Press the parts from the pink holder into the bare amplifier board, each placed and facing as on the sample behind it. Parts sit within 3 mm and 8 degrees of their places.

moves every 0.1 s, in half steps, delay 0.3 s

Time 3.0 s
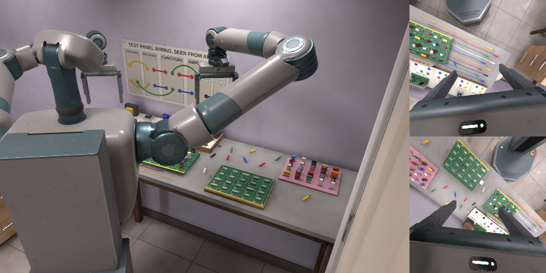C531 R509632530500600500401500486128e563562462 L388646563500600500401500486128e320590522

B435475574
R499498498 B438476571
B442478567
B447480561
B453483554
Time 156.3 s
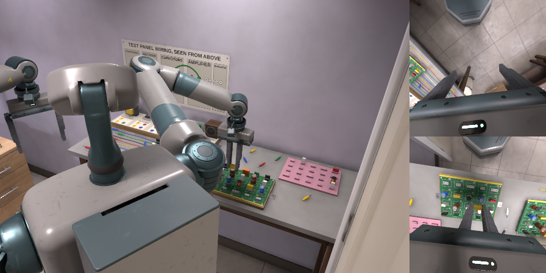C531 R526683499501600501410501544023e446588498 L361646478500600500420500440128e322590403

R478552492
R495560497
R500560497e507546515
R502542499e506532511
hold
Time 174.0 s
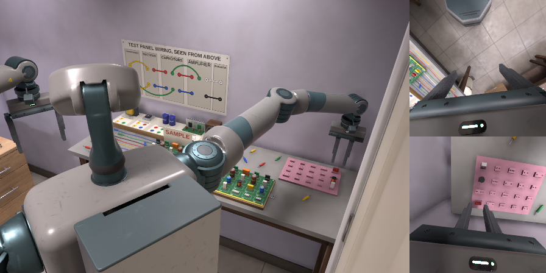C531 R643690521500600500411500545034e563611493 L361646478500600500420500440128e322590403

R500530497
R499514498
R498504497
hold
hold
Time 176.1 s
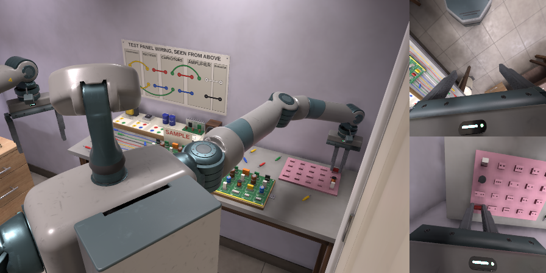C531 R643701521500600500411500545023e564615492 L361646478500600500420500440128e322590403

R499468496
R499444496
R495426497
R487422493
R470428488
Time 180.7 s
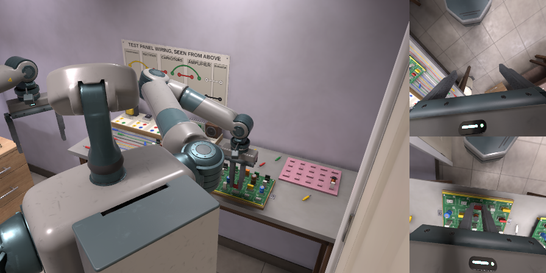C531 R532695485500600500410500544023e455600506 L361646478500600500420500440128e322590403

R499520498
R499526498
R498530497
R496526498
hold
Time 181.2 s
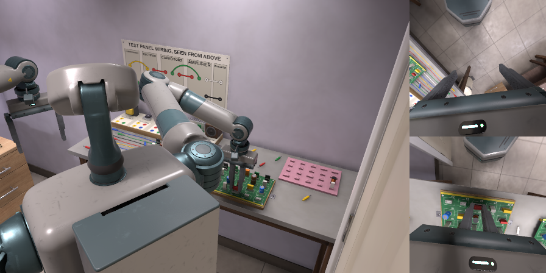C531 R532698485500600500410500544023e455603506 L361646478500600500420500440128e322590403

hold
hold
R499510498
R499502498498500501514
hold
R500498497
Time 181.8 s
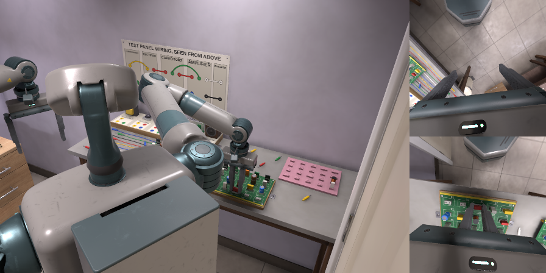C531 R532699485501600501410500544023e455604506 L360646478500600500420500440128e322590403

hold
R501490494
R500470497e495470494
R503446498
R510428500
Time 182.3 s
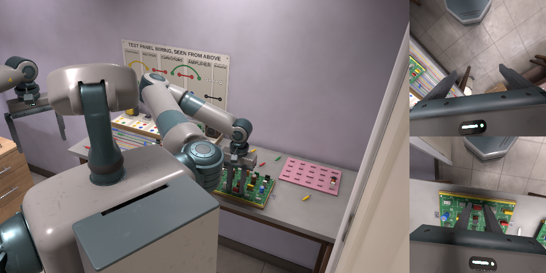C531 R531700485500600500410500544037e455605506 L361646478500600500420500440128e322590403

R523426500500500500487
R550440502
R582460504
R613478508
R633490510
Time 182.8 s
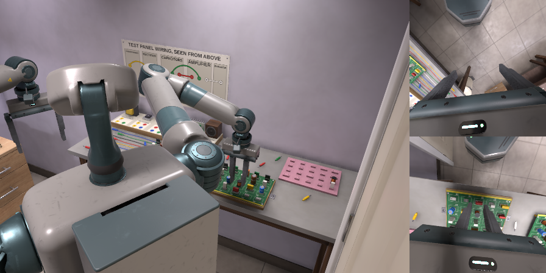C531 R533689485500600500410500544024e456596505 L361646478500600500420500440128e322590403

R644496512
R648498511e644508524
R647498509
R647498509502502499500
R647498509
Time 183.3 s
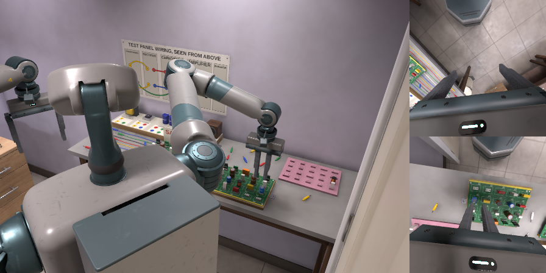C531 R557685488499600500410500544024e478594512 L361646479500600500420500440128e322590403

R648498511
R647498512
R647498512
R645498510
R645500510
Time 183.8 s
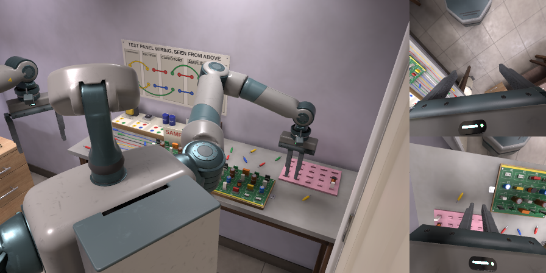C531 R588685490499600500410499544024e507596513 L361646478500600500420500440128e322590403

R637510509
R624524509
R600528508
R575524508
R544512504
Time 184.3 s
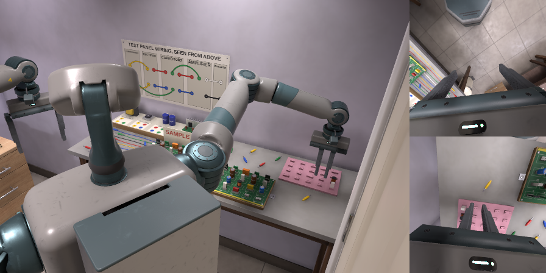C531 R617686493499600499410499544024e534601508 L361646478500600500420500440128e322590403

hold
hold
hold
hold
hold
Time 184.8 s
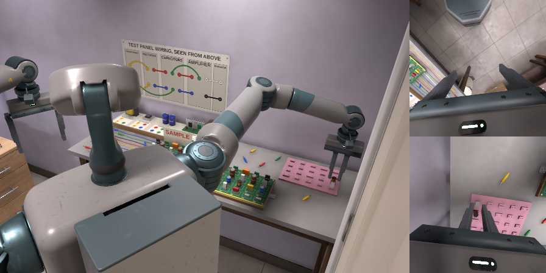C531 R629690494499600500410500544024e547605503 L361646478500600500420500440128e322590403

R499526498
R499550498
R500560497
R500548497
R500530497
R499514498
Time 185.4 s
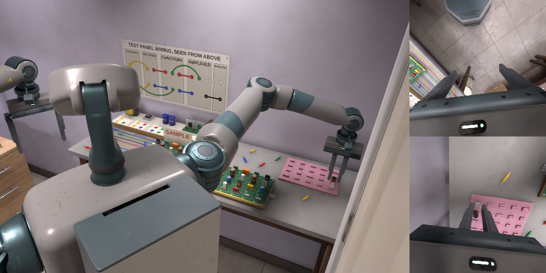C531 R629694494500600500410500544024e548606503 L361646478500600500420500440128e322590403

hold
hold
hold
R500498497500502500476
hold
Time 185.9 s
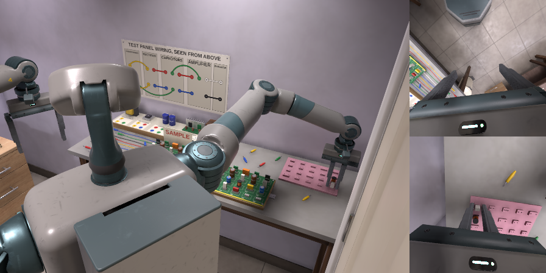C531 R629701494500600500410500544024e549608502 L361646478500600500420500440128e322590403

hold
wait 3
R499486498
R499470498
R499444498
R498426497
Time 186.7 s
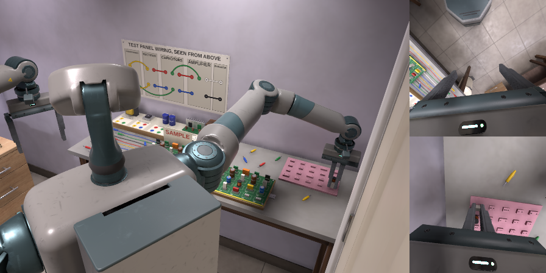C531 R629701494500600500411500545013e549608502 L361646478500600500420500440128e322590403

R485422494
R468428492
R436444487
R408458483500498500500
R380474477
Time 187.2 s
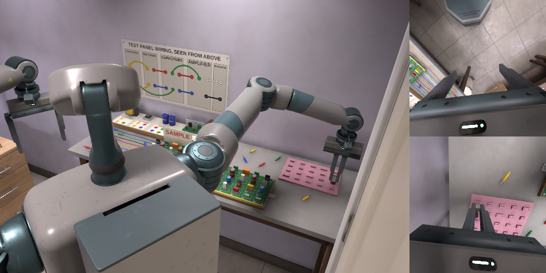C531 R629691494500600500411500545013e547605503 L361646478500600500420500440128e322590403

R365486477
R357494473
R355498474
R354500472
R354500472
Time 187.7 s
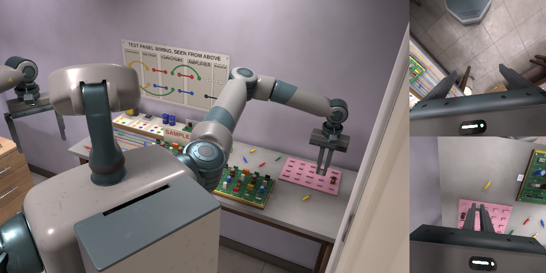C531 R611683491501600501410500544013e530599509 L361646478500600500420500440128e322590403

R354500472
R354500472
R352498474
R355498474
R361498475498498501500
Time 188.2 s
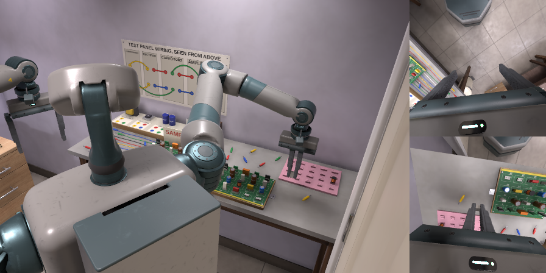C531 R581682486501600501410500544013e504594513 L361646478500600500420500440128e322590403

R372500476
R394508479
R420518482
R453536489500500503500
R477550493
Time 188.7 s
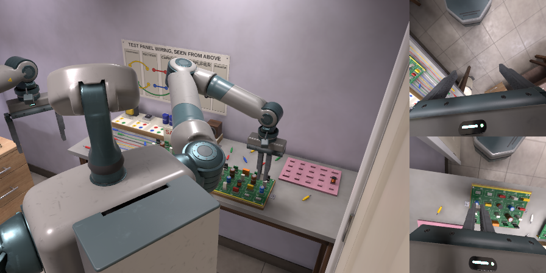C531 R552682482501600500410501544013e476592511 L361646478500600500420500440128e322590403

R493560498
R499558498
R500542497
hold
hold
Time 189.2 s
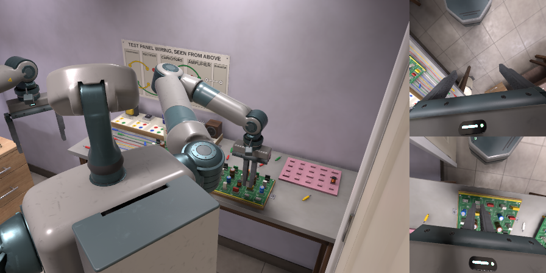C531 R542690480500600500410500544013e468598510 L361646478500600500420500440128e322590403

hold
hold
hold
R499502498
R502508499
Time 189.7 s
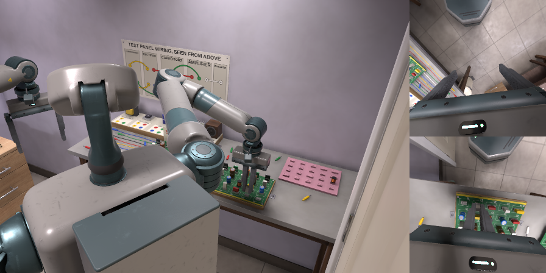C531 R542696480500600500410500544013e468602511 L361646478500600500420500440128e322590403

R499514498
R499518498
R499524498
R498528497
R496528498
hold
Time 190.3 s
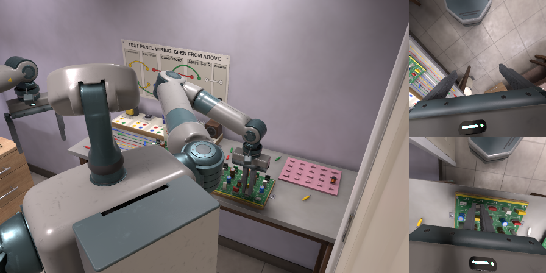C531 R542698480500600500410500544013e469604511 L361646478500600500420500440128e322590403

hold
hold
R499510498
R500502497498500501514
R500500497
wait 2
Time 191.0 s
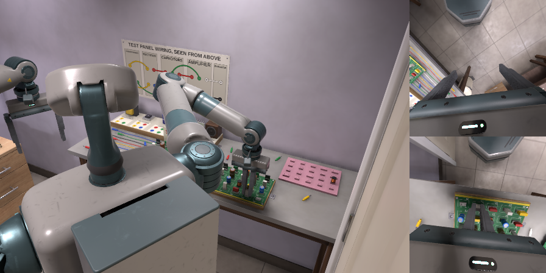C531 R542699480500600501410500544013e469605511 L361646478500600500420500440128e322590403

R499490496
R500470497
R502446499
R508428501
R520426502
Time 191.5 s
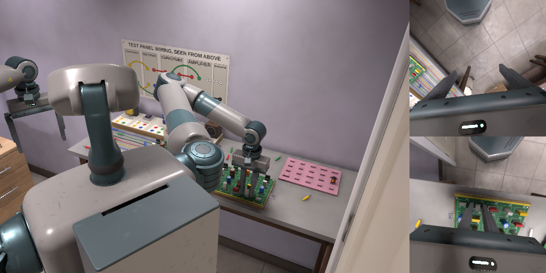C531 R542699480500600500410500544027e469605511 L361646478500600500420500440128e322590403

R547440509
R576460516e569474510
R607478523
R625490529
R636496531
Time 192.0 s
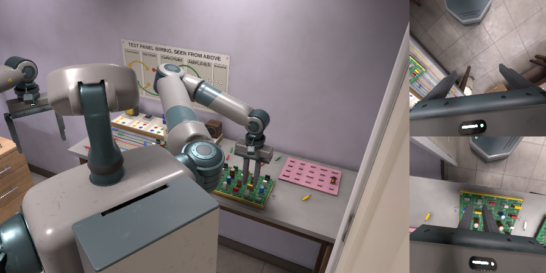C531 R544689481500600500410500544027e470597510 L361646478500600500420500440128e322590403

R637498532
R636498531
R636498531
R639498531
R640498532
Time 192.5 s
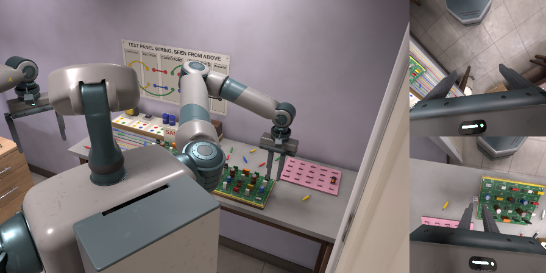C531 R569685487499600499410500544027e493596514 L361646478500600500420500440128e322590403

R639498531502502499500
R639498531
R639498531
R637500532
R629512531503500498500
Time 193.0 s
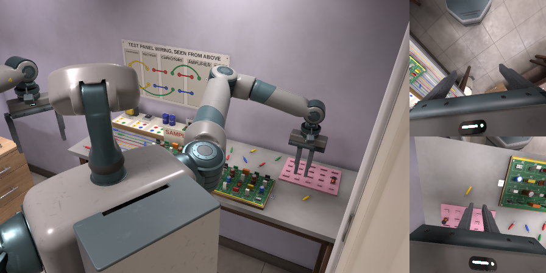C531 R595685493499600499410500544027e518600513 L361646478500600500420500440128e322590403

R616524528
R594528523
R569522517
R540512509
hold
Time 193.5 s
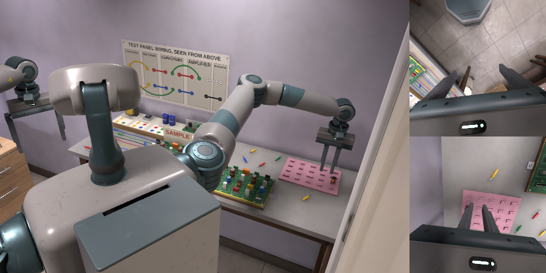C531 R625687500499600499410500545027e542605506 L361646478500600500420500440128e322590403

hold
hold
hold
hold
R500526500
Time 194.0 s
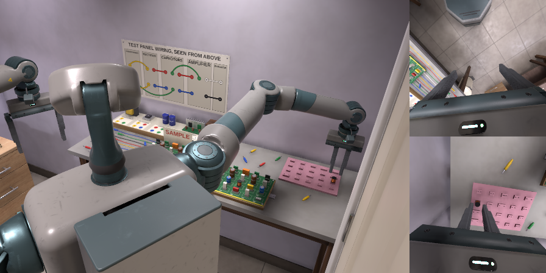C531 R634690503500600500410500544027e550608501 L361646478500600500420500440128e322590403

R500550500
R502560499
R502550499
R500530497
R498514497
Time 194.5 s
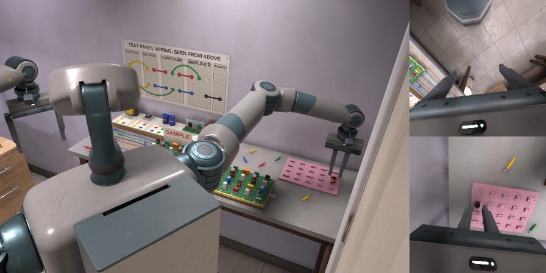C531 R634695503500600500410500545027e551609501 L361646478500600500420500440128e322590403

hold
hold
R500498497
R500498497500500500473
hold
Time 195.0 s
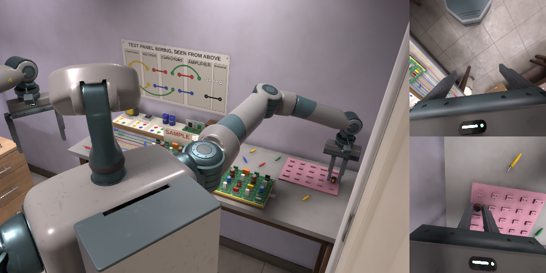C531 R634701503500600500410500545027e552611501 L361646478500600500420500440128e322590403

hold
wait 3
R500484497
R500470497
R499446498
R496428498
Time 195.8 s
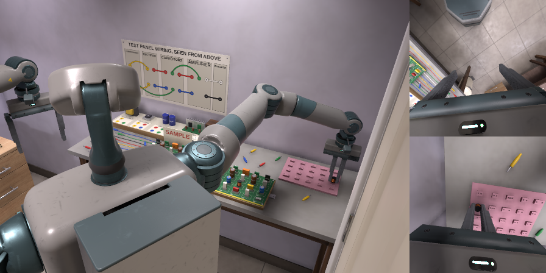C531 R634701503500600500410500545016e552611501 L361646478500600500420500440128e322590403

R487422493
R470428488
R441444477
R412458470
R387474459
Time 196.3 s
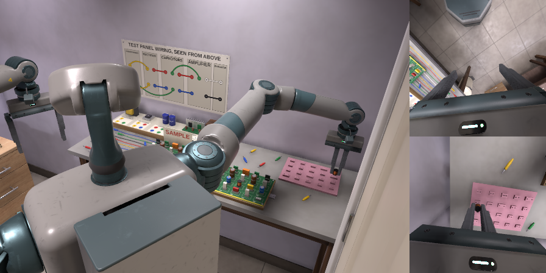C531 R633689503500600500410500544016e550608502 L361646478500600500420500440128e322590403

R373486455
R366494450
R364498449
R364498449
R364498449
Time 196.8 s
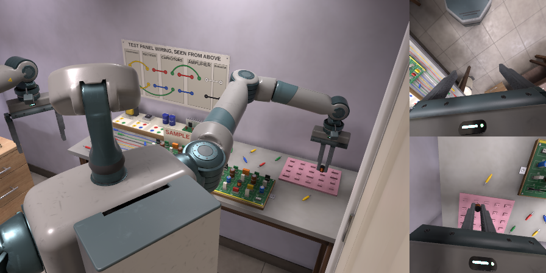C531 R614683496501600501410500545016e533601509 L361646478500600500420500440128e322590403

R364498449
R364500449
R362500451500498503500
R365500451
R370500452
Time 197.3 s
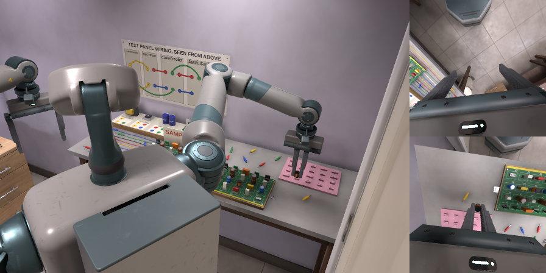C531 R586682487501600501410500545016e511597513 L361646478500600500420500440128e322590403

R380500454
R401508461
R424518471
R455536482
R477550490498500501500
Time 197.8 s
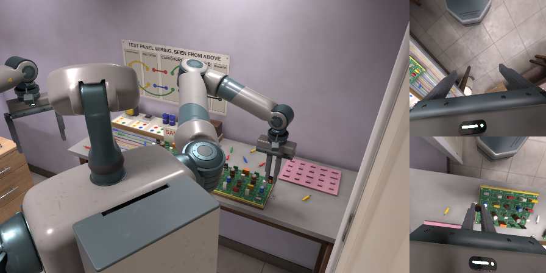C531 R560683478501600501410500544016e489594513 L361646478500600500420500440128e322590403

R493560495
R498558497
R500540497
hold
R500506497
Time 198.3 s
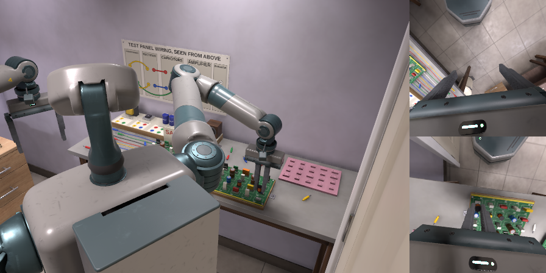C531 R552691475500600500410500544016e482598513 L361646478500600500420500440128e322590403

hold
hold
hold
R499502498
R499508498
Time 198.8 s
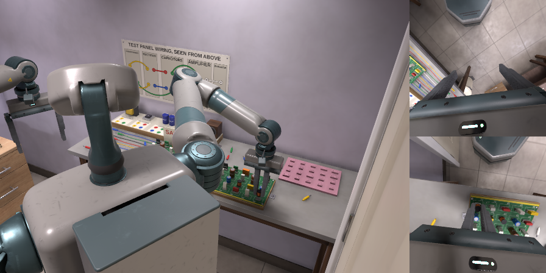C531 R553696475500600500410500544016e483602514 L361646478500600500420500440128e322590403

R499514498
R499518498
R498524497
R496528498
R496528498
hold
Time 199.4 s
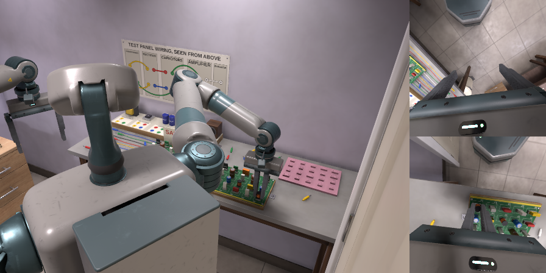C531 R552698475500600500410500544016e483604514 L361646478500600500420500440128e322590403

R496518498
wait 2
R498510497
R499502498498500501514
R500500497
hold
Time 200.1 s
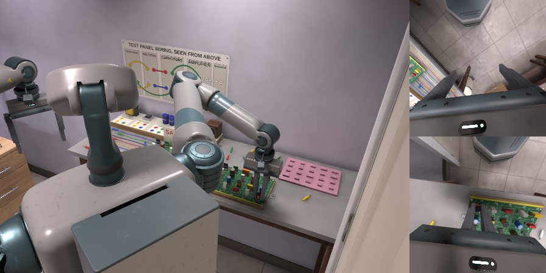C531 R552699475501600501410500544016e483605514 L360646478500600500420500440128e322590403

hold
R499490496
R498466497
R500440500
R504416505
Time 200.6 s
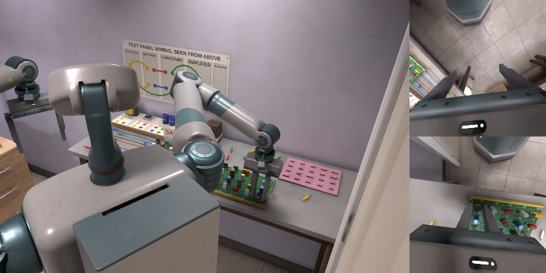C531 R553700475500600500410500544030e483605514 L361646478500600500420500440128e322590403

R513408513500500500530
R529404533
R548404554
R564412575
R572422586
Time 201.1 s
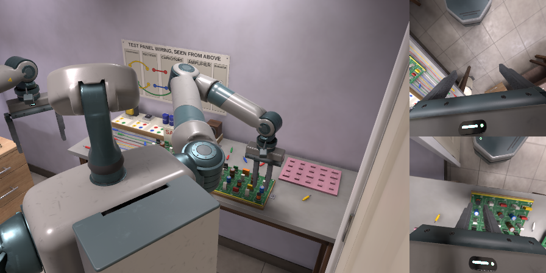C531 R553686477500600500410500544048e481598513 L361646478500600500420500440128e322590403

R579434593
R581444597
R574456592
R566464581
R551474562
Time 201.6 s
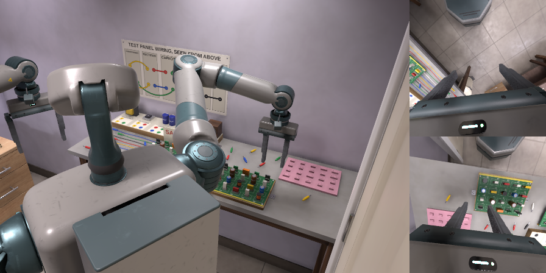C531 R567670493500600499410500544060e485589512 L361646478500600500420500440128e322590403

R537482544
R523488525
hold
hold
hold
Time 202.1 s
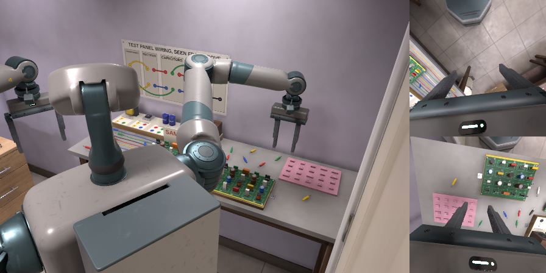C531 R579664508500600499410500544060e494589512 L361646478500600500420500440128e322590403

hold
hold
hold
hold
hold
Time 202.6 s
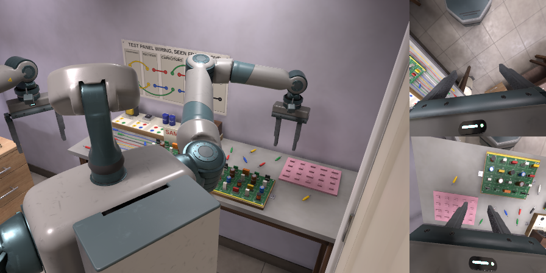C531 R579664509500600500410500544060e496589512 L361646478500600500420500440128e322590403

hold
hold
hold
hold
hold
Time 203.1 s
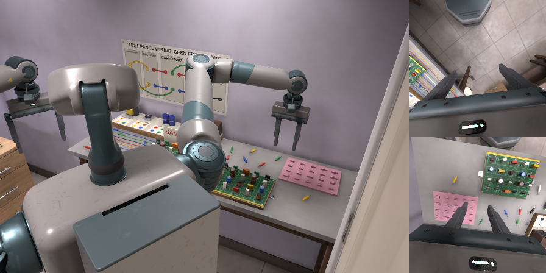C531 R579664509500600500410500544060e495589512 L361646478500600500420500440128e322590403

done
